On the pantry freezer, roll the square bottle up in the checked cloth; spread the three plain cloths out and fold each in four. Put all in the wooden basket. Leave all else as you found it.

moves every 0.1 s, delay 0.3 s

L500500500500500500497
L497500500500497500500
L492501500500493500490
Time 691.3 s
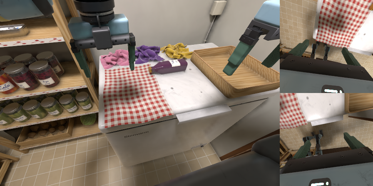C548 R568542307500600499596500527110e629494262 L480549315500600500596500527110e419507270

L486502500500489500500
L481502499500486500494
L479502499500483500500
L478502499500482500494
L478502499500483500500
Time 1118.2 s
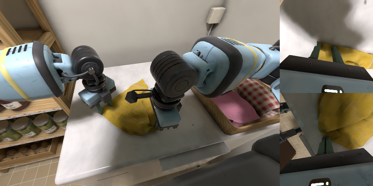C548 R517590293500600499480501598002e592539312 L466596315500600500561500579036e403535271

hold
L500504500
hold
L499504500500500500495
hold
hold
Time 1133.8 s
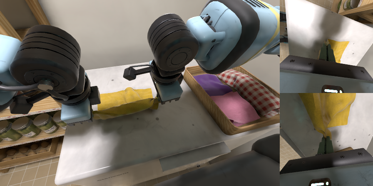C548 R519575311508597525473478594002e592522310 L462575296487597519474478594002e396518262

R506515481491500503500 L505515480492501496500
R506517482490499504500e514520498 L504516482492500495500
R505518485491499504500e513522497 L503517485494500495500
R502518493495500502500 L502518492496500497500
R500517500 L500518499
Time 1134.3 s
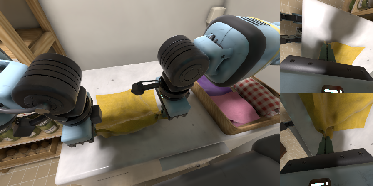C548 R523584299504600508473493596002e597528309 L466584284495600506473493596002e394525263

R499515503 L499515503
R499510504 L499510504
R500505503 L499505503
hold
hold
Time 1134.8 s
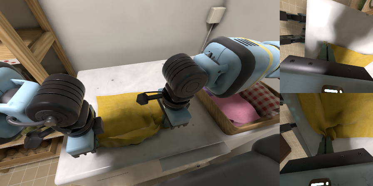C548 R524593296501600500473500596002e600536309 L466593280500600499473501596002e392532262

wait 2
R499503500500500501500 L500501500
R499505500 L500503500501500500500
R500505500 L500504500e500499500
R500503499500500500511 L500503500500500500511e500498500
R501502497 L501501498
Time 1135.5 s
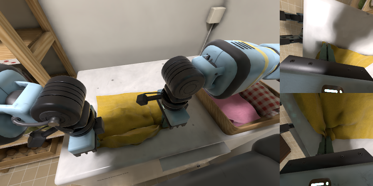C548 R523595297500600500473500596002e600537309 L466594281500600500473500596002e392533263

R502501495500500500511 L502500495500500499510
R502500494 L501500495
R501500495500500500506 L500500496500500500505
R501500497 L501500497
R502500497500500500506 L501500498500500500504
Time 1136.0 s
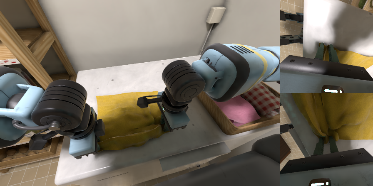C548 R524596296500600500473500596019e600538308 L466596280500600500473500596017e392532262

R502500497 L500500498
R501500496500500500507 L500500497500500500505
R501500496 L500500497
R501500497499500500506 L500500497500500500504
R501500497 L500500498
